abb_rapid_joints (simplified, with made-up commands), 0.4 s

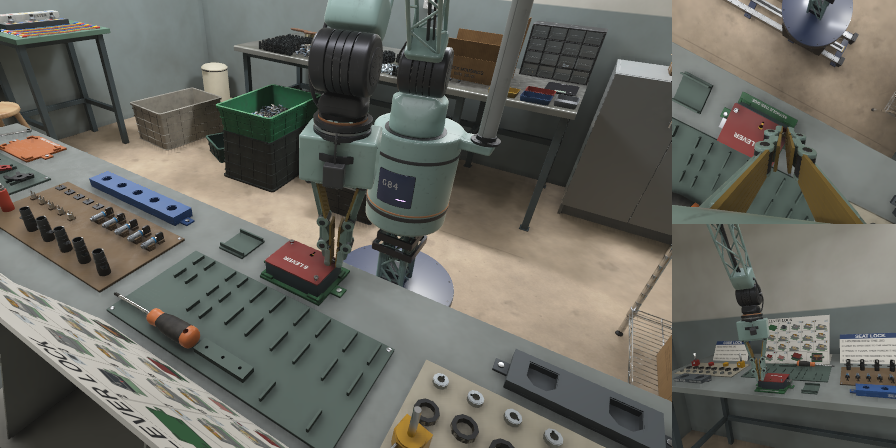R joints -10 33 112 0 34 170, 716 121 914, 0 0 -100, -34 94 0, 7. Torso joints 69. Base. Camera 1243 420 1386, -72 -41 -56, -52 85 5
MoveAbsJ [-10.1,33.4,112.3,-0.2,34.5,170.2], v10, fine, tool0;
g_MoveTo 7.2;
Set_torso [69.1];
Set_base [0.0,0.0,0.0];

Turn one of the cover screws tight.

MoveAbsJ [-10.1,33.3,112.3,-0.3,34.4,139.5], v10, fine, tool0;
g_MoveTo 22.2;
Set_base [0.0,0.1,0.0];
